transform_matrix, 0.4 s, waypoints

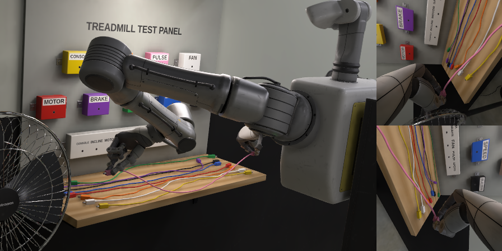R 560 -320 101, 12 -70 -71, 99 17 1, 0, tips 17 40 134, 17 63 135, 7 49 68, -12 46 60. L 527 343 133, -1 70 -71, -100 -3 -1, 0, tips 17 -39 134, 18 -61 136, 7 -48 67, -11 -47 60. Base. Camera -646 1217 588, 70 -69 -21, -68 -72 10
right matrix: -0.113 0.986 0.123 0.560 0.699 0.167 -0.696 -0.320 -0.707 0.007 -0.708 0.101; gripper: 0.000; thumb: 0.017 0.040 0.134; index: 0.017 0.063 0.135; middle: 0.007 0.049 0.068; ring: -0.012 0.046 0.060
left matrix: 0.027 -1.000 -0.012 0.527 -0.709 -0.028 0.705 0.343 -0.705 -0.010 -0.710 0.133; gripper: 0.000; thumb: 0.017 -0.039 0.134; index: 0.018 -0.061 0.136; middle: 0.007 -0.048 0.067; ring: -0.011 -0.047 0.060
base: 0.000 0.000 0.000

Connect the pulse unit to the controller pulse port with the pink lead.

right matrix: -0.300 0.901 0.314 0.586 0.639 0.434 -0.635 -0.307 -0.708 0.010 -0.706 0.143; gripper: 0.001; thumb: 0.019 0.067 0.122; index: 0.022 0.035 0.123; middle: 0.007 0.049 0.067
left matrix: -0.080 -0.987 0.137 0.578 -0.723 0.152 0.674 0.289 -0.687 -0.045 -0.726 0.211; thumb: 0.021 -0.067 0.122; index: 0.022 -0.033 0.121
